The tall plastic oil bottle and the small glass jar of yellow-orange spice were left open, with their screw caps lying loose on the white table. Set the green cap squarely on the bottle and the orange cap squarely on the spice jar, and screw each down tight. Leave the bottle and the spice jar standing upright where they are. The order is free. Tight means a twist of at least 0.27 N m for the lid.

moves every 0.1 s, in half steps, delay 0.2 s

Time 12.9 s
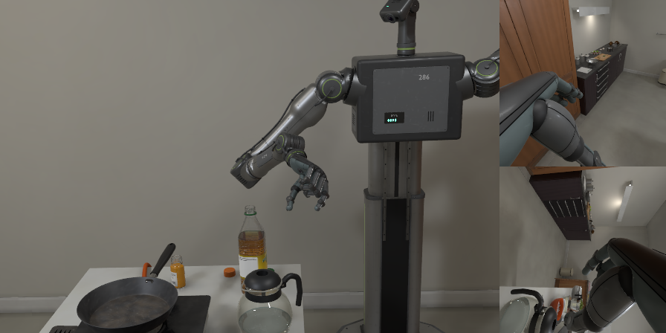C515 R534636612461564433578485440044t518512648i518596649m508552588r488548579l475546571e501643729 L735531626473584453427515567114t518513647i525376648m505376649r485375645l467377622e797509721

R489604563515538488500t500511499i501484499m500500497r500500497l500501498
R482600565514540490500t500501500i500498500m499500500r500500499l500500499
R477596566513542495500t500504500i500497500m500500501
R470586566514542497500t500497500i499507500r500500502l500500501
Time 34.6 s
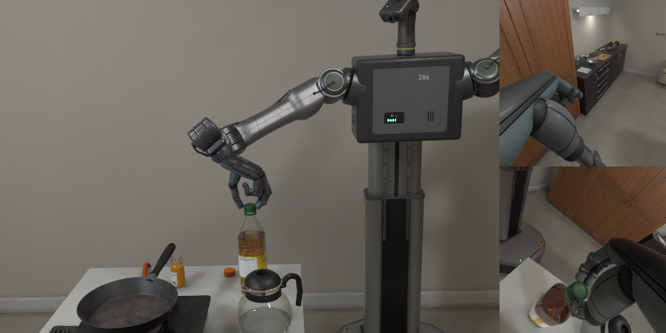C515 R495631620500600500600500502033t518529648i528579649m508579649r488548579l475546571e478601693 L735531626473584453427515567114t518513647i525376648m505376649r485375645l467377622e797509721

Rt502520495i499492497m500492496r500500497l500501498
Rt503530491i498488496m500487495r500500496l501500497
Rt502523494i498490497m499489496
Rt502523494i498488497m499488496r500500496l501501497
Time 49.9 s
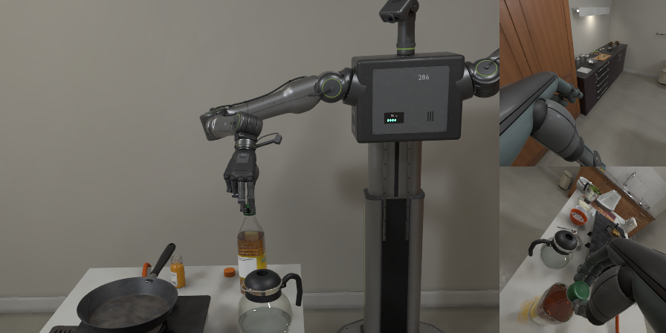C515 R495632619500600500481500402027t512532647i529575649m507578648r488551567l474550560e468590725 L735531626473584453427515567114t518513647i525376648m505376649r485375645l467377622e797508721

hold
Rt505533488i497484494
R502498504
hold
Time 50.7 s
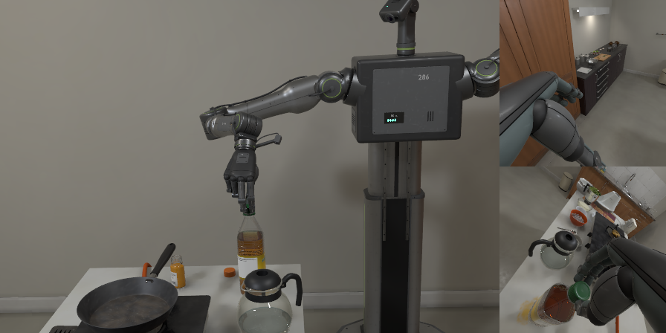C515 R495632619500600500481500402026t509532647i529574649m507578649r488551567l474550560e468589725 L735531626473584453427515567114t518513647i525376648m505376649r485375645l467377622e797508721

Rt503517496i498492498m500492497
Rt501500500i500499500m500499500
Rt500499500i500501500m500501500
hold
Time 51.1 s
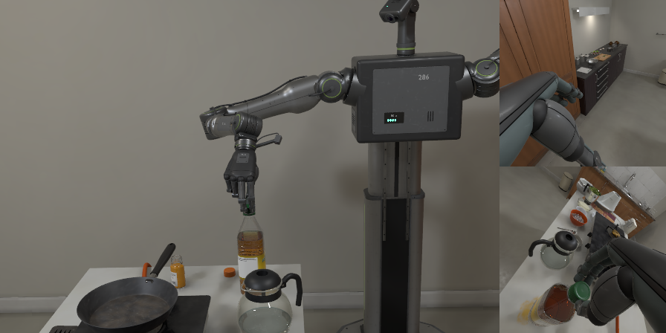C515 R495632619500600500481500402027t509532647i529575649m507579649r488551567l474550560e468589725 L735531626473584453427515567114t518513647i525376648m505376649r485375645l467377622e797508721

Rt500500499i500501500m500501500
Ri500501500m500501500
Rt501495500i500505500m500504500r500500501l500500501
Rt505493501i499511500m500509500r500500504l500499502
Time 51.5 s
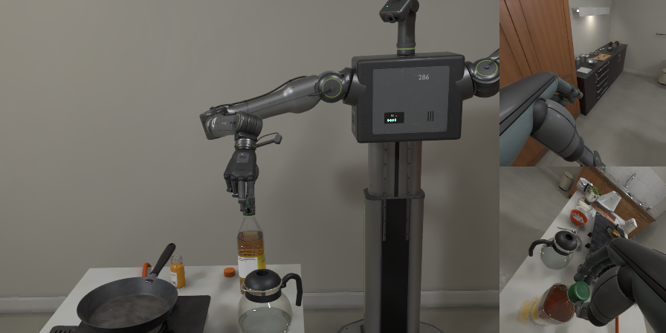C515 R495632619500600500481500402031t509530647i530577649m507581649r488551567l474550560e468589725 L735531626473584453427515567114t518513647i525376648m505376649r485375645l467377622e797508721

Rt507492502i499513500m500511500r500499505l501497506
Rt506495501i499508500m500506500r500497508l501498504
Rt504498501m500501500r500498506l501498506
Rr500500504l501499505
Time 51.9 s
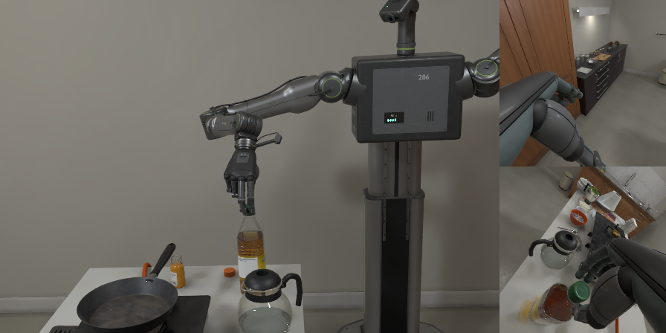C515 R495632620500600500481500402049t514523648i529588649m507591649r488550571l474548564e468589725 L735531626473584453427515567114t518513647i525376648m505376649r485375645l467377622e797508721

R502486501r500500502
R503464502t501500500r500500502
R502448504l500500501
R501444503r500499502
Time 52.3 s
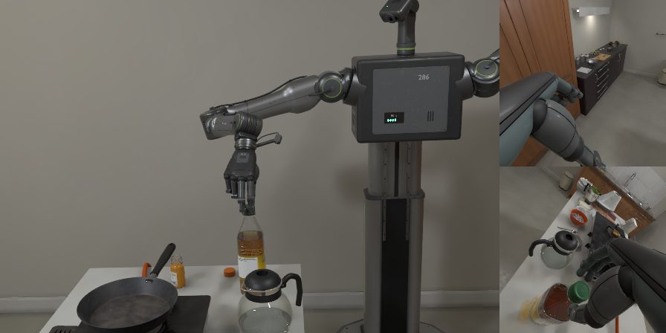C515 R495631619500600500481500402050t517522648i528590649m507590649r488549577l475546570e467587724 L735531626473584453427515567114t518513647i525376648m505376649r485375645l467377622e797508721

R501456503r500499501
hold
R501490503
hold
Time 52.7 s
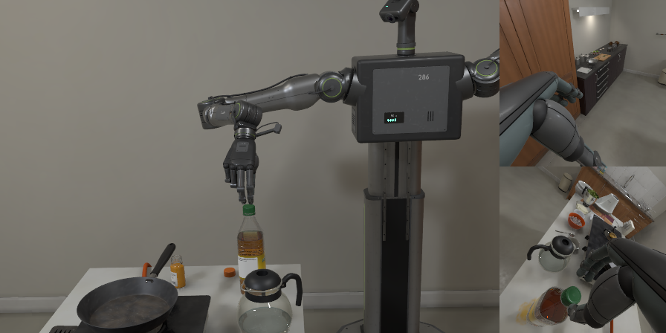C515 R495623619500600500481500402050t517522648i528590649m507590649r488548579l474546571e465578724 L735531626473584453427515567114t518513647i525376648m505376649r485375645l467377622e797508721

hold
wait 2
Rt500496500i499505501m500495498
Rt500486501i496516502m499479485
Rt500475501i494523502m499464462
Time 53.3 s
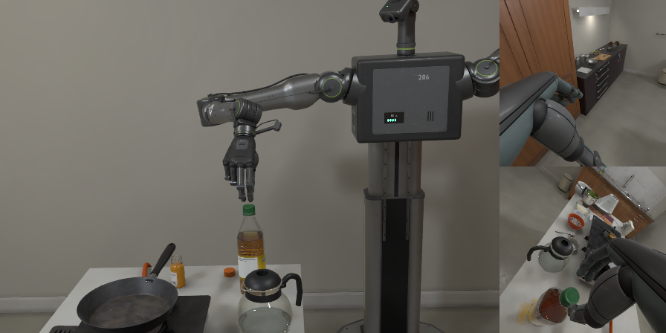C515 R495622619500600500481500402051t517521648i528590649m507589649r488548579l474546571e465578724 L735531626473584453427515567114t518513647i525376648m505376649r485375645l467377622e797508721

Rt501475500i494527498m500470450
Rt501479497i493519496m501484457
Rm501497481
Rm500498492
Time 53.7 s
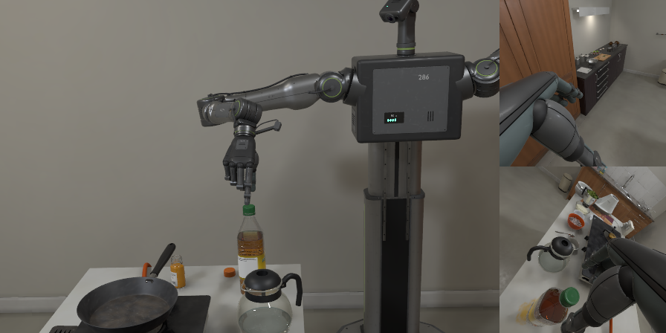C515 R495622619500600500481500402074t518493649i521619650m507552598r488548579l474546571e465578724 L735531626473584453427515567114t518513647i525376648m505376649r485375645l467377622e797508721

Rm500500496
hold
hold
hold
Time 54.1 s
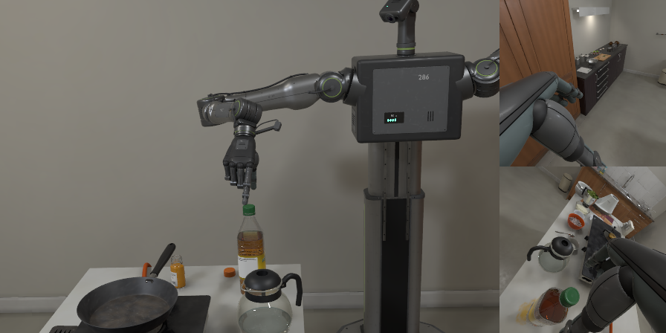C515 R495622619500600500481500402082t518488647i518622648m507552588r488548579l474546571e465578724 L735531626473584453427515567114t518513647i525376648m505376649r485375645l467377622e797508721

hold
R486502507501498506500t500508501i500497501
R468510515504498512500t500512501i500493501
R450520524505498521500t500514501i500490501
R437528532507498526500t500512500i500490500
R428540543506496531500t500511500i500490499
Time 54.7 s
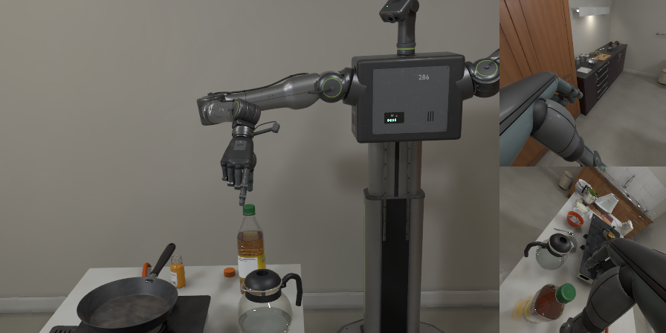C515 R490624621493600502482501402067t518499648i518615650m507552588r488548579l474546571e465576726 L735531626473584453427515567114t518513647i525376648m505376649r485375645l467377622e797508721

R424552555506494533500t500511500i500490499
R428562564505490535500t500511500i500490500
R436570573505488535500t500511500i500490500
R447576578505484535500t500504500i500494500
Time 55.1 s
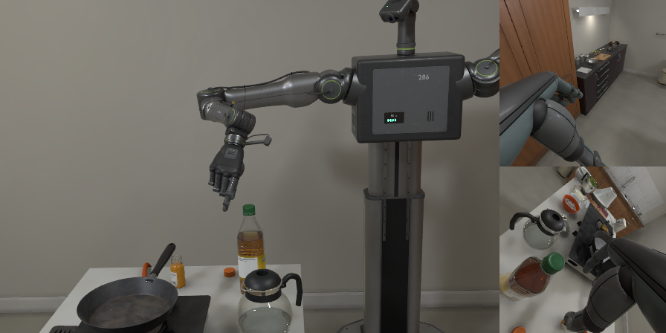C515 R476633630474597505486501401047t518512648i518602649m507552588r488548579l474546571e465571734 L735531626473584453427515567114t518513647i525376648m505376649r485375645l467377622e797508721

R458582580504482534500t500502500i500495500
R471588582500480532500t500498500i500499500
R486594582499478531500t500508499i501491499m500500498r500500499l500500499
R504598580498476528500t499500500i500499500m501500500r499500500l501500500
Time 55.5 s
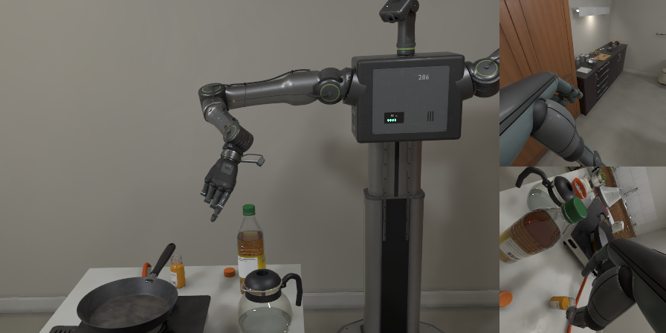C515 R466647643454589503496501400038t518517648i518595649m507552588r488548579l474546571e466573746 L735531626473584453427515567114t518513647i525376648m505376649r485375645l467377622e797508721

R523598573497472527500t500503500i500497500m501500500r499500500
R547592556497472522500t499498501i499502501m500500501r500500501
R563586535497472519500l500500501
R572572508497476512500
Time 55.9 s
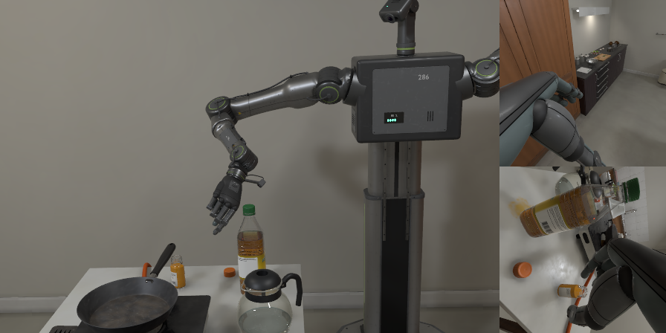C515 R468665655441580493512500401034t518520648i518591649m508552588r488548578l475546570e474593763 L734531627473584453427515567114t518513647i525376648m505376649r485375645l467377622e797508721

R571560488498480506500
R560548473501486503500
R543544469500490500500
R522540474
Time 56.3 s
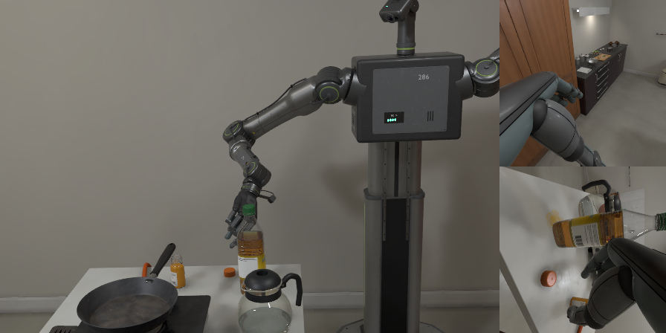C515 R480676654437576484525500403035t517519648i518592649m507552588r488548579l475546571e489618769 L735531627473584453427515567114t518513647i525376648m505376649r485375645l467377622e796508721

R505536482
R498524492
hold
hold
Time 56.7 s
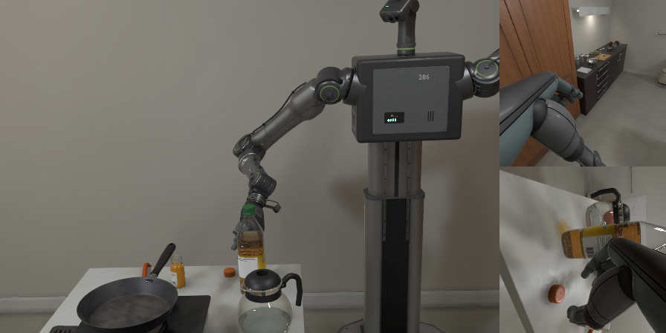C515 R483683650438576482527500404035t517519648i518592649m507552588r488548579l475546571e496628767 L735531626473584453427515567114t518513647i525376648m505376649r485375645l467377622e796508721

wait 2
R500498500
R496504499
R489520498
R483534496
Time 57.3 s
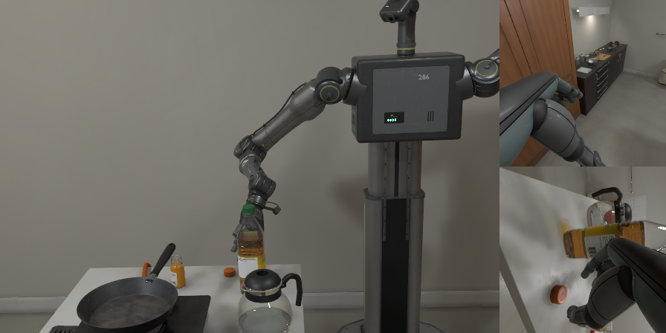C515 R483683650438577482527500404035t517519648i518592649m507552588r488548579l475546571e496629767 L735531626473584453427515567114t518513647i525376648m505376649r485375645l467377622e796508721

R477546494
R476548493
R477546494
R482536498
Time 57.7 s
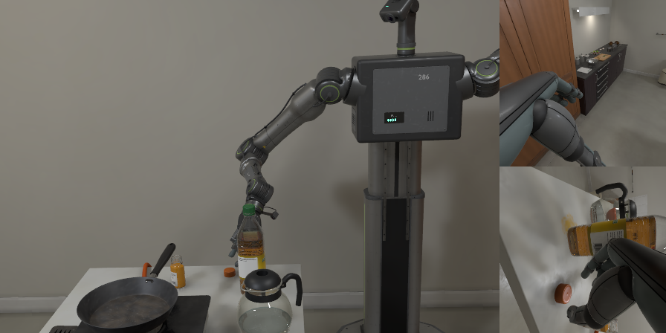C515 R479690649438577482527500404035t517519648i518592649m507552588r488548579l475546571e499633765 L735531626473584453427515567114t518513647i525376648m505376649r485375645l467377622e796508721

R487528498
R491518499
R494510501
hold
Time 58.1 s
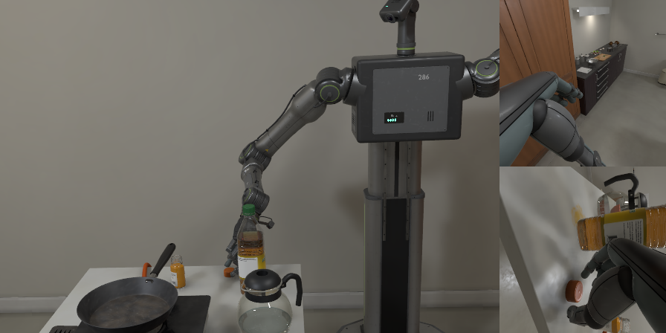C515 R476696648438577482527500404035t517519648i518592649m507552588r488548579l475546571e501635764 L735531626473584453427515567114t518513647i525376648m505376649r485375645l467377622e797508721

hold
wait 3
R500498500
hold
hold
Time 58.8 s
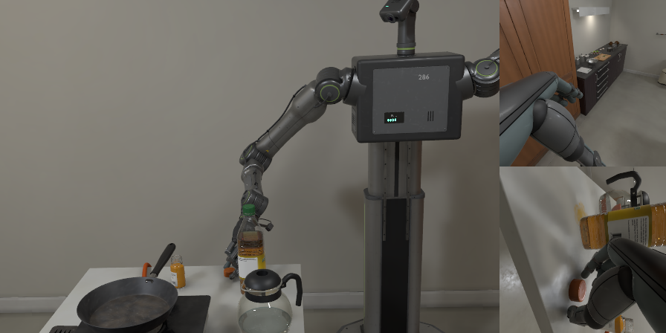C515 R476697648438577482527500404035t517519648i518592649m507552588r488548579l475546571e501635764 L735531626473584453427515567114t518513647i525376648m505376649r485375645l467377622e797508721

R499498502
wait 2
Rt501504500i500496500
Rt501506500i500494500
hold
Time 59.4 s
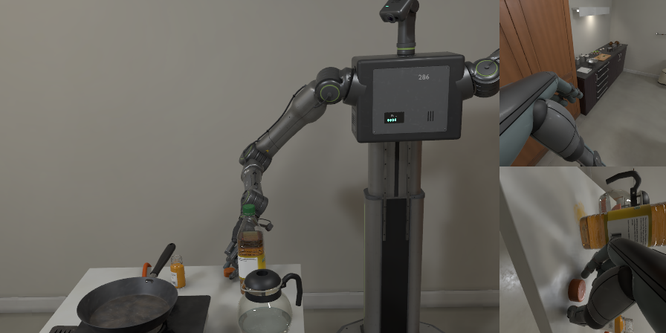C515 R475697648438577482527500404034t517520648i518592649m507552588r488548579l475546571e501635764 L735531626473584453427515567114t518513647i525376648m505376649r485375645l467377622e797508721

Rt500505500i500494500
Rt500505500i500494500
Rt500505500i500494500
Rt500505500i500494500
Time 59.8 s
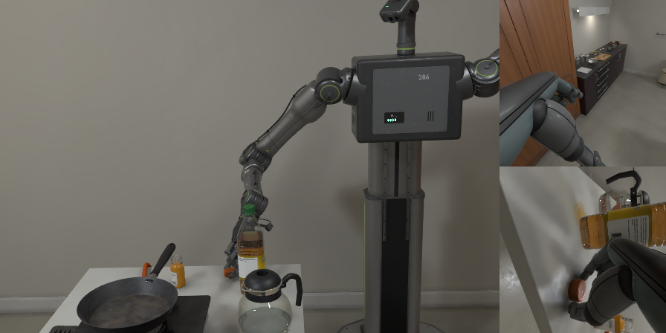C515 R475697648438577482527500404024t518526648i518584650m507552588r488548579l475546571e501635764 L735531626473584453427515567114t518513647i525376648m505376649r485375645l467377622e797508721

Rt500502500i500498500
Rt500512497i501488497m500500499r500500498l500501499
Rt502525493i504475492m500500496r500500496l501500497
Rt503535487i505465486l501501497
Rm500500496r500500496l501501497
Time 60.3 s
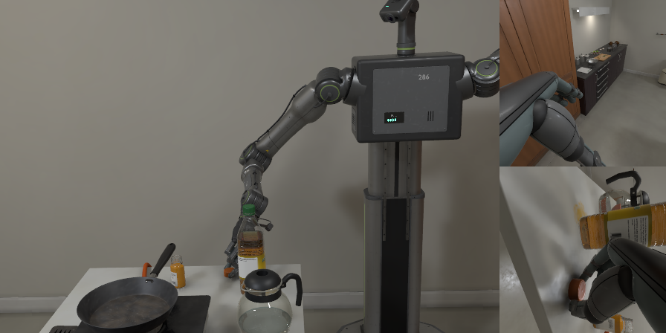C515 R475697648438577482527500404019t518530648i518581649m507552588r488548578l474547571e501635764 L735531626473584453427515567114t518513647i525376648m505376649r485375645l467377622e797508721

Rt503535488i506466487m500500496r500500497l501501497
Rm500500496r500500497l501501497
Rm500500496r500500497l500500497
Rm500500496r500501497l500500497
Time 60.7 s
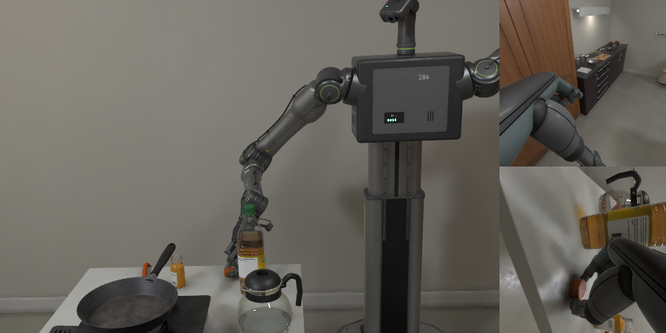C515 R475697648438577482527500404018t518531648i517580649m508552582r488548573l475548566e501635764 L735531626473584453427515567114t518513647i525376648m505376649r485375645l467377622e797508721

hold
Rm500500497r500501497l500501497
R501490503
R502474504500498500500m500501498r500501497
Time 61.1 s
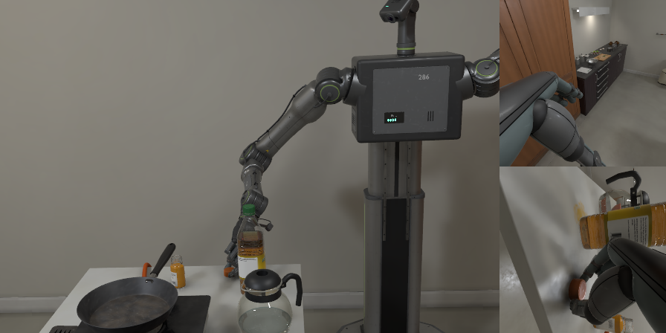C515 R475697648438577482527500404018t518531648i518580649m508552578r489548570l475548563e501635764 L735531626473584453427515567114t518513647i525376648m505376649r485375645l467377622e797508721

R496456507m500501498l500501499
R479442513500496500500
R456436519500492500500m500501499r499502499
R429436522500486500500
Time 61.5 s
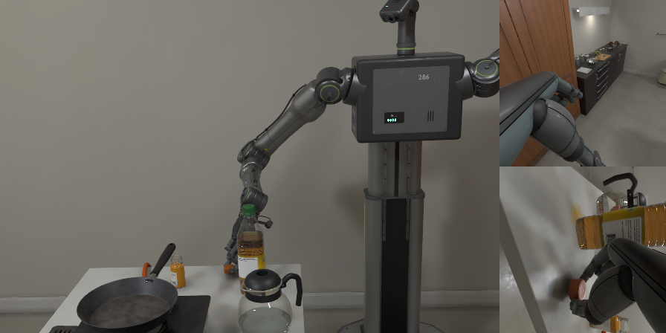C515 R475693648438577482528500404018t517531648i518580649m508553575r489549567l474549561e496629765 L735531626473584453427515567114t518513647i525376648m505376649r485375645l467377622e797508721

R417432516500480500500
R417424505500476500500
R432412486500476500500
R449408461
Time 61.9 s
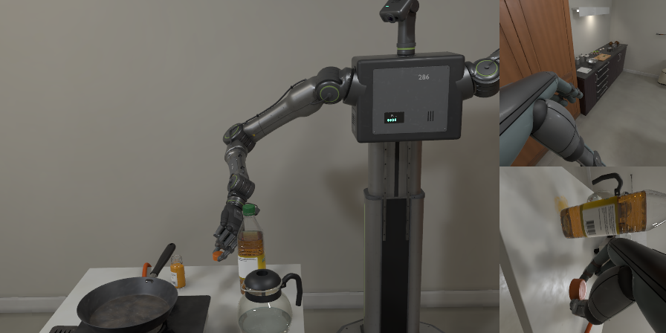C515 R463681651440577476537500407018t517531648i518580649m508554574r488551567l474550561e480605766 L735531626473584453427515567114t518513647i525376648m505376649r485375645l467377622e797508721

R456414444500498500500
R447432435500510500500
R437454440499518502500
R430480450499522502500
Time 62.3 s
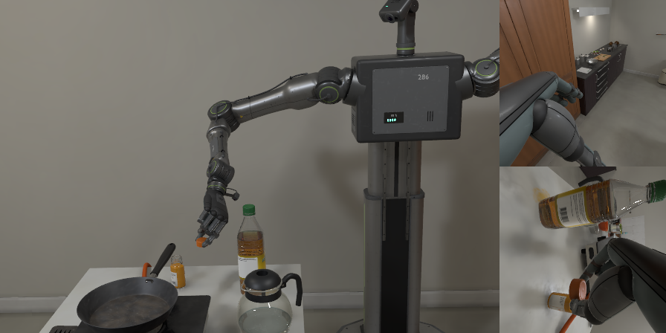C515 R453666643443577472544500410018t517531648i518580649m508554574r488551567l474550561e471588757 L735531626473584453427515567114t518513647i525376648m505376649r485375645l467377622e797508721

R431498463499520502500
R440514474499516502500
R455522484499512502500
R470526492499510502500t505535488
